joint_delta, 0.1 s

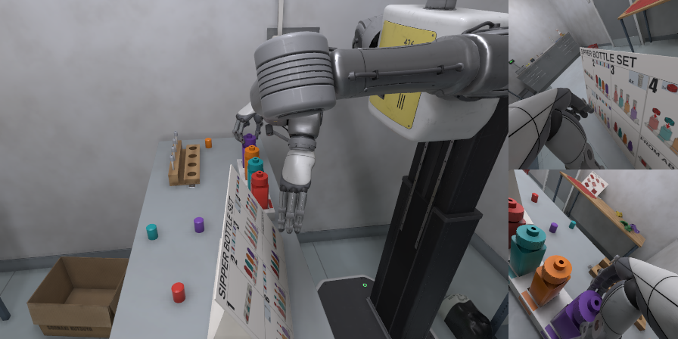R joints -16 56 -7 133 40 -61 18, 434 -399 152, -1 0 -100, 95 30 -1, 44, tips 14 20 134, 26 80 135, 8 80 136, -11 47 60. L joints 89 34 -103 120 -105 99 -5, 414 139 209, 0 0 -100, -35 -94 0, 104, tips 9 10 133, 25 -112 135, 6 -113 135, -11 -113 131. Torso joints 856. Base. Camera 594 745 696, -13 -85 -51, -99 15 1

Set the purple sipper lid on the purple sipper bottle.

R522366478522264330717485t497517497i499492499m499492498r500500500 L500499500499499500499500t500500500m500500500r500500500 B500500500
